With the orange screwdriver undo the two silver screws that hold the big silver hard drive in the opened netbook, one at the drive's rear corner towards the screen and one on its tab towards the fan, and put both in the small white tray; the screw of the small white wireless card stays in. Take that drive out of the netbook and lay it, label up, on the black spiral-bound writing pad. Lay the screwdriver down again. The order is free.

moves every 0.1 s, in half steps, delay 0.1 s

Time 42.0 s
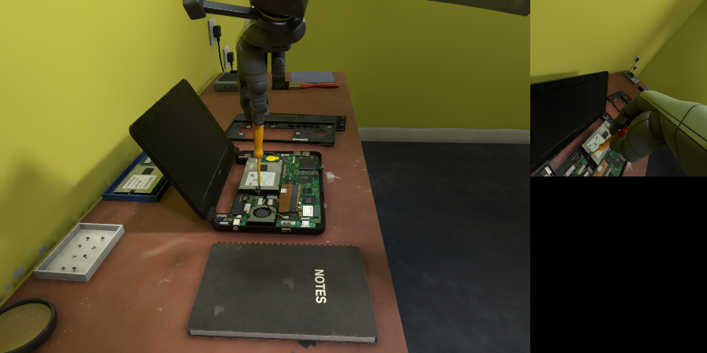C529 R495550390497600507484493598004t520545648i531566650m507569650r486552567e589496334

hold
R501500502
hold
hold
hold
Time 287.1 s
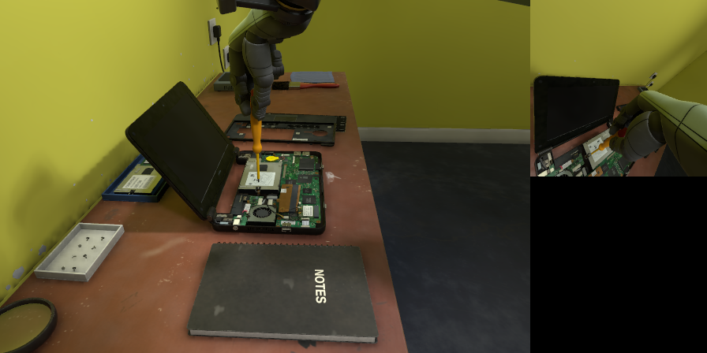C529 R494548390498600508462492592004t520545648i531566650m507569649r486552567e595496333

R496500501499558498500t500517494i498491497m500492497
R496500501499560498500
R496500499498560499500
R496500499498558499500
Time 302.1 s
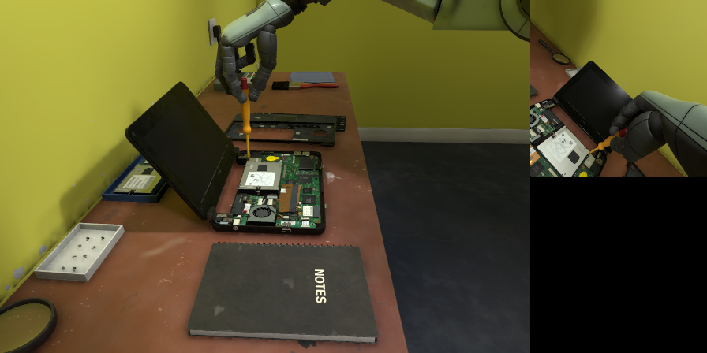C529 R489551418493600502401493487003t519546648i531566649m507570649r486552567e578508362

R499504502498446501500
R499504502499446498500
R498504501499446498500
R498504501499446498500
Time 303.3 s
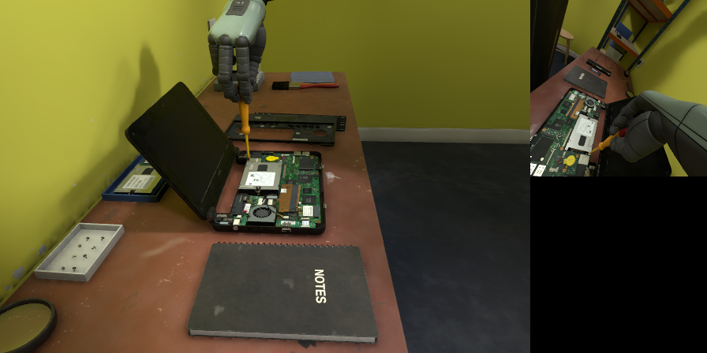C529 R488551418495600494463493407003t519546648i531566649m507570649r486552567e554480389

hold
R498500501
R498496501500502500500
R500494500500506500500
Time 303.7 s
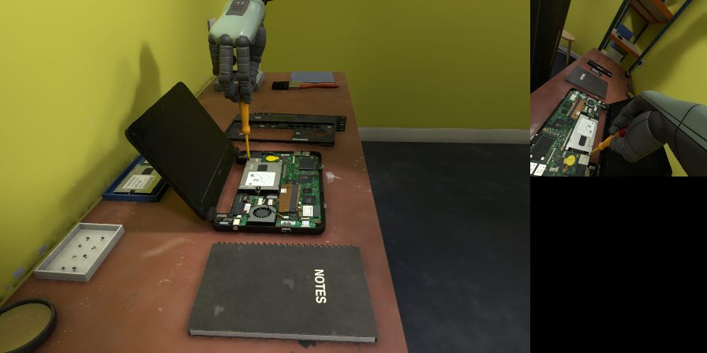C529 R488551418495600494463493407003t519546648i531566649m507570650r486552567e553479389

R502494499500512500500
R501496498500524500500
R502496499500536500500
R504498499500546500500t503515495i498491497
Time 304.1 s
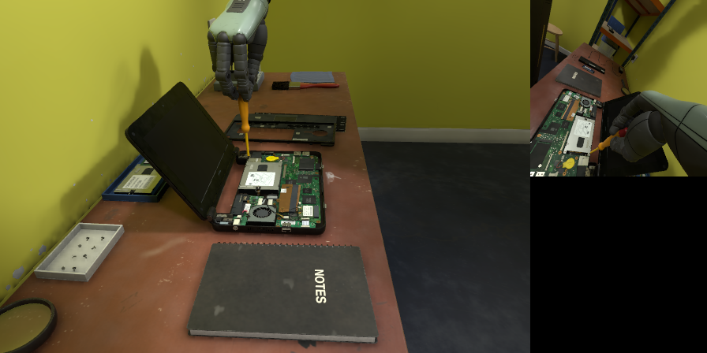C529 R488550418495600495450493414003t519546648i531566649m507570650r486552567e557484386

R504500499500554500500
R503500497502556501500
R503500497502556501500
R501502498501554502500
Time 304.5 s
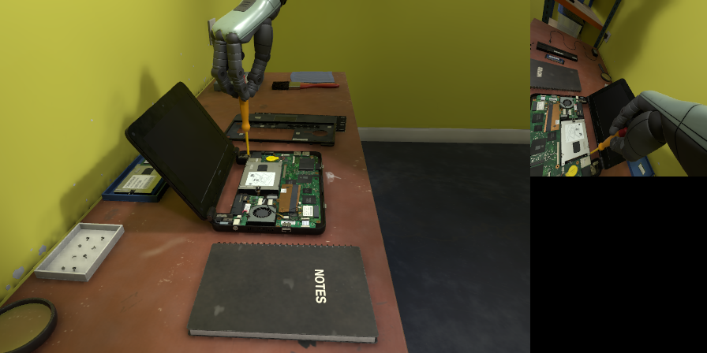C529 R489549418493600498420494440003t519545648i531565650m507570650r486552567e567497377

R501502498500554500500
R501500498500556500500
R501500498502556501500
R501500496502556501500
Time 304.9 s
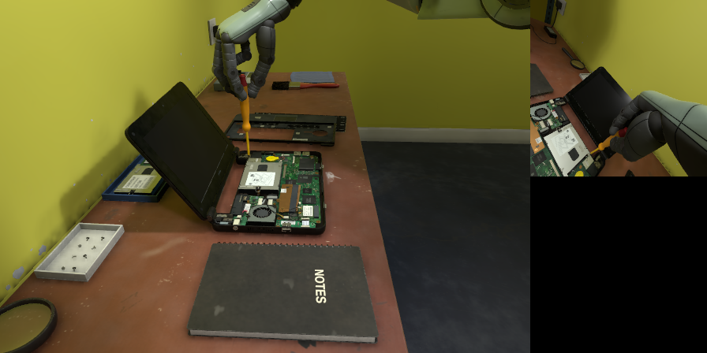C529 R489549418493600501402494479003t519545648i531565650m507570650r486552567e576506366

R501500496500556500500
R499502498500556500500
R499502498502556499500
R499500498502554499500
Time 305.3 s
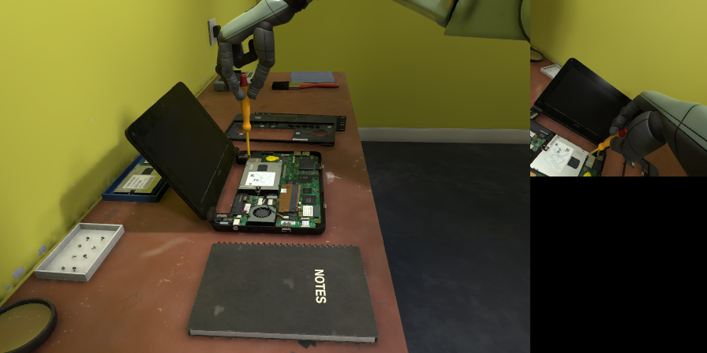C529 R489550417494600503403494522003t519545648i531565650m507570650r486552567e582511355

R499500498502554499500
R499502498502556499500
R499502496502556499500
R499500496500556500500
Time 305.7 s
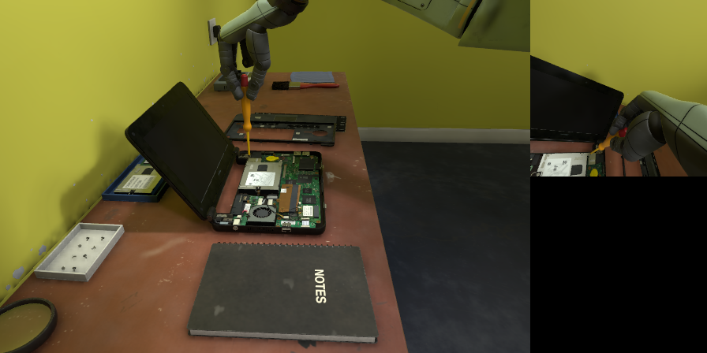C529 R489549417496600506421493560003t519545648i531565650m507570650r486552567e584514348

R499500498499556498500
R498500499501556498500
R498502499501556498500
R498502499499556498500
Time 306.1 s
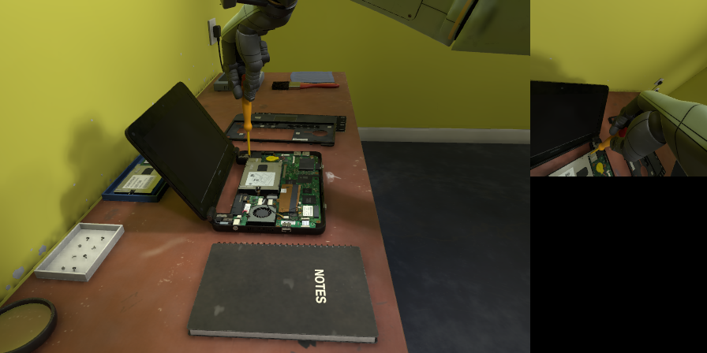C529 R489549417499600507453493588003t519545648i531565650m507570650r486552567e581513345

R498500499499556498500
R498500499501556498500
R498500499499556498500
R498500499499556498500
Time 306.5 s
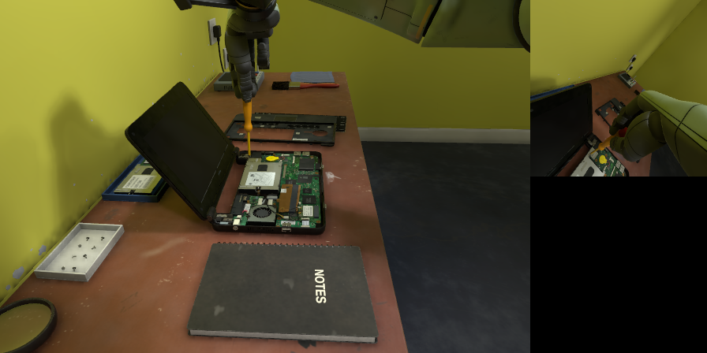C529 R489550416501600507494493600003t519545648i531565650m507570650r486552567e572510346

R498500499499556498500
R496500501499556498500
R496500501499554498500
R498500499499548498500
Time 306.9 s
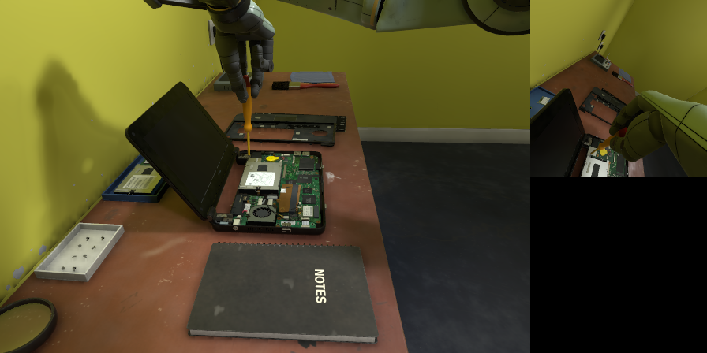C529 R488550417504600506536493593003t519545648i531565650m507570650r486552567e560504349

R499502498498540499500t504515494i497491496m500489495
R500502500498528499500
R501502502499518498500
hold
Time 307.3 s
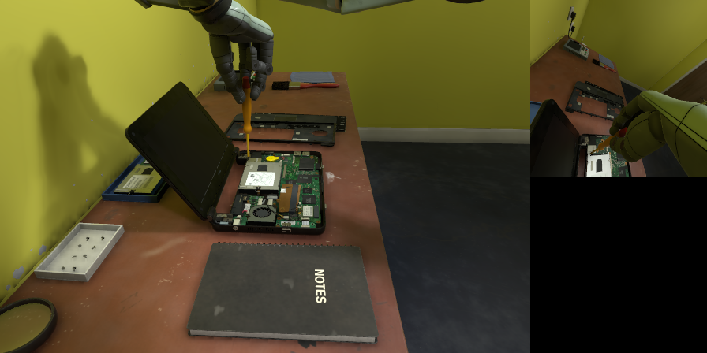C529 R488550416506600504559493580003t520545647i530566649m507569649r486552567e550497353

R500500500500502500500t503510497i498494498m501493497
hold
hold
R500498500498514501500m500493497
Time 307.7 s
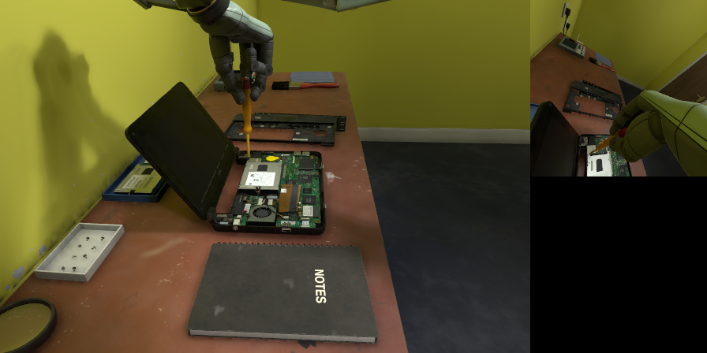C529 R488550416506600504561493579004t520545648i531566650m508569650r486552567e549496354

R500496500498530501500
R498498501500534500500t502512497
R498500501500532500500t502513496i498492497m500491496
R500498500500524500500t503515495
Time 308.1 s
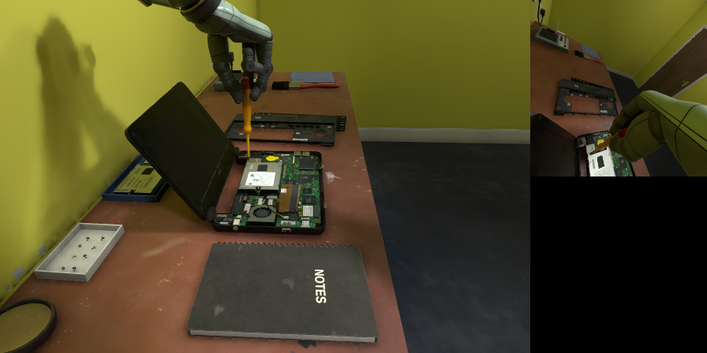C529 R488550416506600502576494565004t520545648i531566650m508569650r486552567e544491357

R500498500500512500500t503516494i498491496m500490495
R500498500499504498500t502513496i498492497m500491496
Rt502510497i498494498m500493497
R500500500
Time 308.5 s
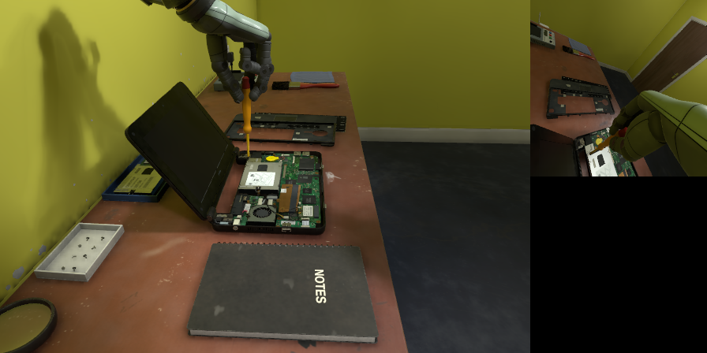C529 R488550416507600502581493558003t520545648i531566650m508569650r486552567e540487359

hold
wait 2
R500500500
R498502501
hold
